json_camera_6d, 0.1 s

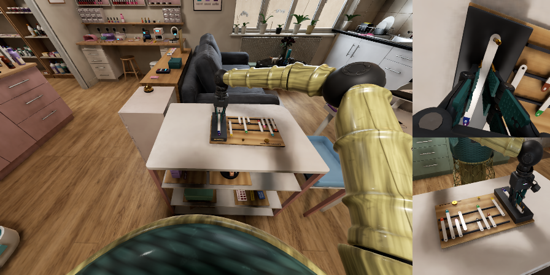R 81 -119 843, -1 79 61, 100 4 -4, 17. Camera 577, 0 -71 -70
{"arm": {"position": [0.081, -0.119, 0.843], "rotation": [0.062, -0.608, 0.792, 0.998, 0.044, -0.044], "gripper": 0.017}}

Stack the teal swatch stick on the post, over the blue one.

{"arm": {"position": [0.081, -0.120, 0.842], "rotation": [0.063, -0.606, 0.793, 0.998, 0.043, -0.046], "gripper": 0.028}}
